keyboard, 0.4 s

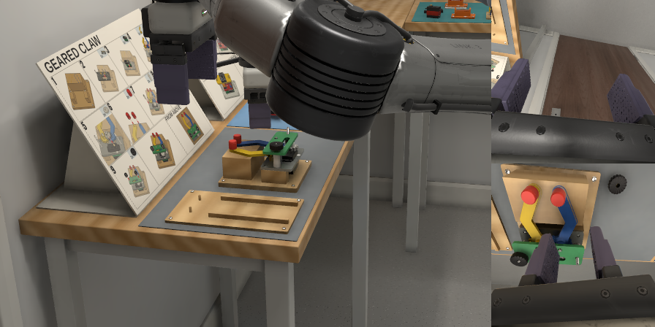R 5 502 1433, 0 100 0, 2 0 100, 40. L -84 290 973, 0 100 0, -28 0 -96, 94. Camera 605, -2 38 92, 100 4 0

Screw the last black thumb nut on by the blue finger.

R> a14 f15 w45 q39
